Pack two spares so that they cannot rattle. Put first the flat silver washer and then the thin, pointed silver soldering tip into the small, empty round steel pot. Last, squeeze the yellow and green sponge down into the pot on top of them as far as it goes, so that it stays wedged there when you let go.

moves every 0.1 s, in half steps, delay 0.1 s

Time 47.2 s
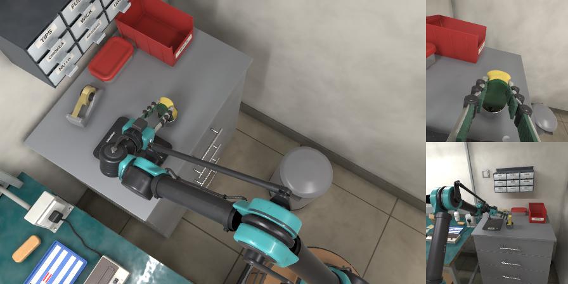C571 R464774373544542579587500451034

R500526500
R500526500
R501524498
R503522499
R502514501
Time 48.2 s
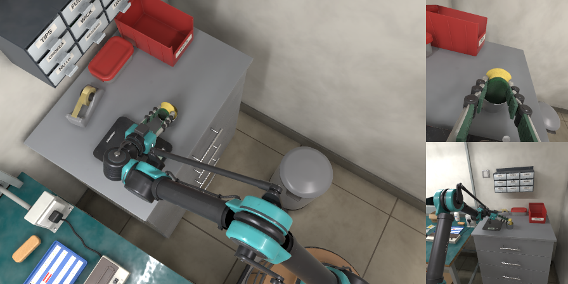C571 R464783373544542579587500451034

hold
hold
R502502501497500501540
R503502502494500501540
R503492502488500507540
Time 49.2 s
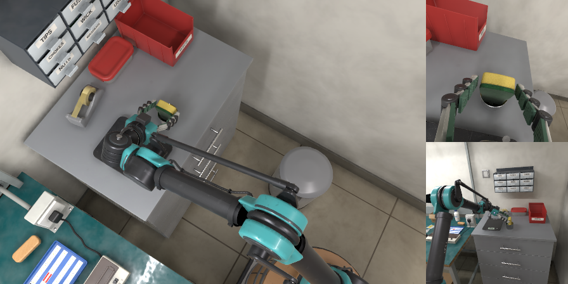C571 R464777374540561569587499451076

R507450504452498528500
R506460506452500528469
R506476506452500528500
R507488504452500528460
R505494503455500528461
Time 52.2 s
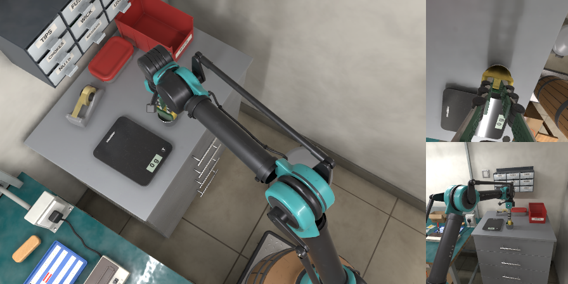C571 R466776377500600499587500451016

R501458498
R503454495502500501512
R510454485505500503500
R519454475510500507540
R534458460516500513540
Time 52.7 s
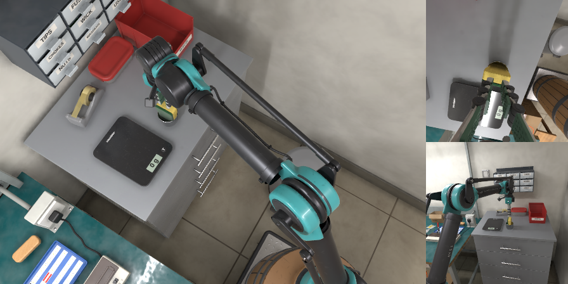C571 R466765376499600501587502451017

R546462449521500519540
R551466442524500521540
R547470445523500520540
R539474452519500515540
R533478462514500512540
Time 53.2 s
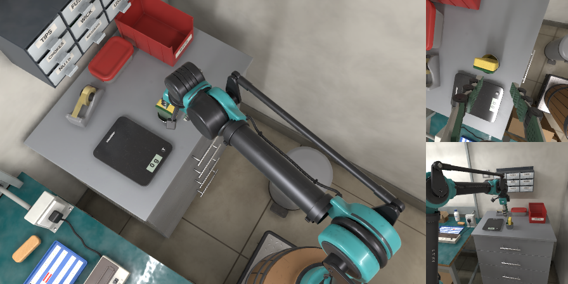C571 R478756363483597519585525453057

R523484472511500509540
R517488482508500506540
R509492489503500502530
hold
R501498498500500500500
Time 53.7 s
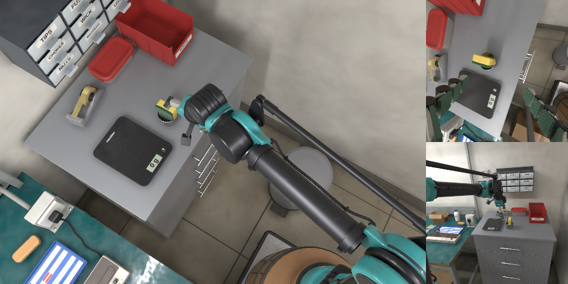C571 R483753357476593528583535456113

hold
hold
hold
hold
hold
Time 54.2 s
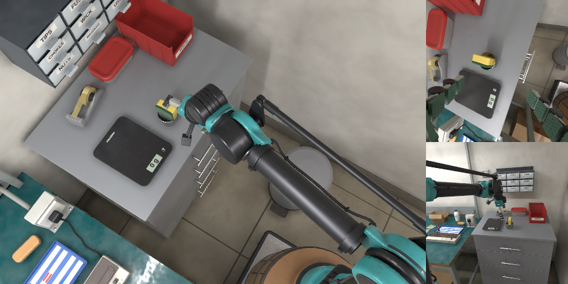C571 R483753357476593528583535456116

hold
hold
hold
hold
hold
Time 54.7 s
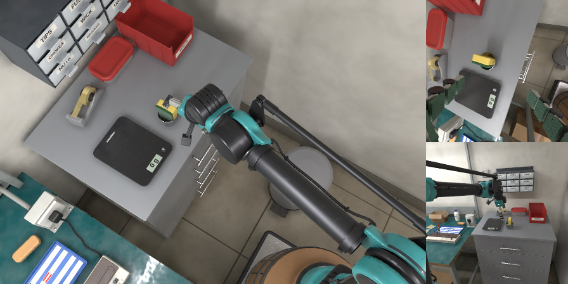C571 R483753357476593528583535456116

done
